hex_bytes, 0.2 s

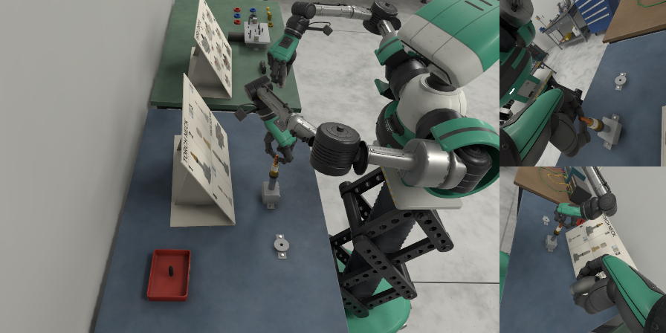R 166 708 1161, -1 100 -1, -56 -1 -83, 21, tips 15 29 124, 24 65 125, 5 64 125, -10 43 56, -22 42 51. L 150 808 873, 1 100 0, -79 0 62, 1, tips 17 -35 106, 19 -57 108, 6 -45 62, -10 -43 56, -22 -42 51. Base. Camera 973, 6 69 72, 100 -8 0

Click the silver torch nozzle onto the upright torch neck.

800800800800800800F098008008008008008008008008008008008008008008008008008008057FE7E7FFE7E78858437DE769857800800800800800800800800800800800800
